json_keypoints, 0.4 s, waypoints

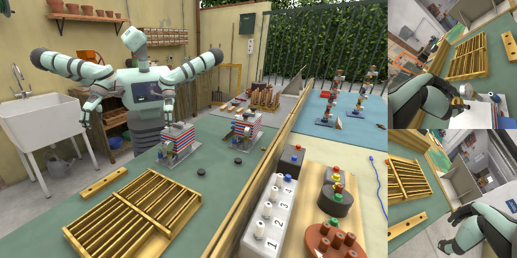R 496 -262 252, -6 -13 -99, 77 -64 4, 38, tips 12 14 104, 20 64 105, 5 65 105. L 480 40 195, 0 0 -100, -99 17 0, 13, tips 13 -26 104, 20 -51 106, 5 -53 106. Base. Camera 1250 -106 537, -85 30 -44, 34 94 -3
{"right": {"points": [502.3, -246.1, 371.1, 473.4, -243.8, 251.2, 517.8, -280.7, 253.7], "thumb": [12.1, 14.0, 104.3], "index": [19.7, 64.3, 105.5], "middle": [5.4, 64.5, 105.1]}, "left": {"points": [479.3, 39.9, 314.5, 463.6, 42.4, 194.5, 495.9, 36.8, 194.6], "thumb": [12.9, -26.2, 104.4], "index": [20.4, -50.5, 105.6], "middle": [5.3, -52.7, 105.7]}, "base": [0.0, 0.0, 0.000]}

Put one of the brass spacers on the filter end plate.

{"right": {"points": [501.6, -246.2, 371.5, 472.8, -244.0, 251.5, 517.1, -280.8, 254.0], "thumb": [12.2, 14.0, 104.3], "index": [20.2, 64.9, 105.5], "middle": [4.9, 63.9, 105.1]}, "left": {"points": [478.7, 39.9, 309.4, 469.2, 41.4, 189.4, 488.9, 38.0, 189.4], "thumb": [14.0, -43.0, 98.5], "index": [18.5, -41.7, 102.5], "middle": [5.0, -43.7, 101.8]}, "base": [-0.1, 0.1, 0.000]}
